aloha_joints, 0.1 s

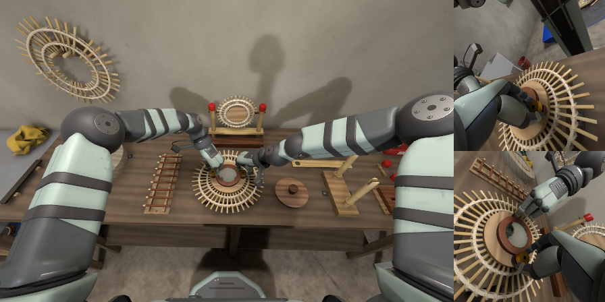R joints 121 21 33 110 9 6 -57, 498 -63 80, 0 0 -100, 66 75 0, 10, tips 12 23 104, 13 54 106, 6 38 54, -9 36 48. L joints 109 7 33 69 4 -64 -124, 499 49 78, 0 0 -100, 67 75 0, 10, tips 14 -22 104, 13 -53 105, 6 -38 53, -9 -36 47. Torso joints 770. Base. Head 0 50. Camera 133 -1 648, 63 0 -77, 0 -100 0
[1.895, 0.127, 0.568, 1.210, 0.067, -1.114, -2.162, 0.13, 0.014, -0.022, 0.104, 0.013, -0.053, 0.105, 0.006, -0.038, 0.053, -0.009, -0.036, 0.047, 2.112, 0.369, 0.576, 1.911, 0.155, 0.109, -0.987, 0.12, 0.012, 0.023, 0.104, 0.013, 0.054, 0.106, 0.006, 0.038, 0.054, -0.009, 0.036, 0.048, 0.770, 0.000, 0.000, 0.000, -0.001, 0.879]

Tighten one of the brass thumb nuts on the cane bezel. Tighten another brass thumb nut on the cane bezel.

[1.854, -0.033, 0.436, 1.022, -0.049, -1.373, -2.365, 0.00, 0.014, -0.032, 0.102, 0.014, -0.044, 0.103, 0.006, -0.038, 0.053, -0.009, -0.036, 0.047, 2.130, 0.269, 0.640, 1.985, 0.404, 0.348, -0.483, 0.00, 0.015, 0.031, 0.103, 0.014, 0.045, 0.104, 0.006, 0.038, 0.053, -0.009, 0.036, 0.048, 0.770, 0.000, 0.000, 0.000, -0.001, 0.879]
